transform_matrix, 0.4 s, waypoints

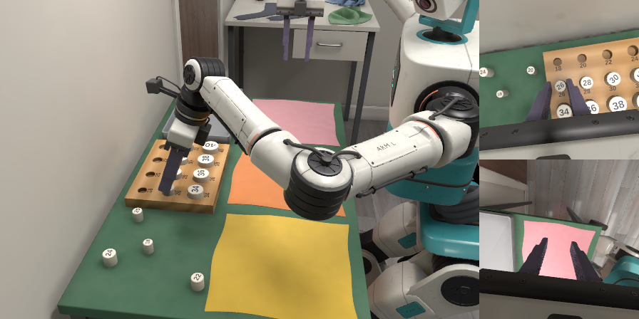R 414 -236 998, -1 9 -100, -98 -18 0, 50. L 571 325 907, 34 6 -94, 17 -98 0, 33. Base. Camera 200 1015 1468, 25 -80 -55, -95 -30 0
right matrix: 0.177 -0.984 -0.012 0.414 -0.980 -0.177 0.088 -0.236 -0.089 -0.004 -0.996 0.998; gripper: 0.050
left matrix: 0.925 0.175 0.337 0.571 0.164 -0.985 0.062 0.325 0.342 -0.002 -0.940 0.907; gripper: 0.033
base: 0.000 0.000 0.000

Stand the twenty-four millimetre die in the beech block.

left matrix: 0.925 0.175 0.337 0.591 0.164 -0.985 0.062 0.466 0.343 -0.002 -0.939 0.921
